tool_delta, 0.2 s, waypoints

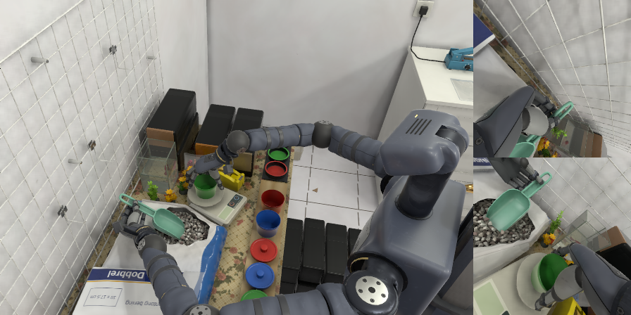R -79 966 917, 0 100 0, -100 0 10, 94, tips 15 -7 124, 24 102 126, 6 101 125, -10 40 63, -22 39 57. L -289 905 768, -4 -2 100, 73 -68 2, 0, tips 17 -39 124, 21 -54 125, 5 -50 125, -12 -46 121, -27 -48 109. Base. Camera 1044, 2 67 74, 100 -3 0

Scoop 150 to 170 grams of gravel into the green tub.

R500500488500500500499t500500500i500500500m500500500r500500502l500500502 L481503495500500499500t499469484i499519491m500507496r501504498l500500500 B500500500
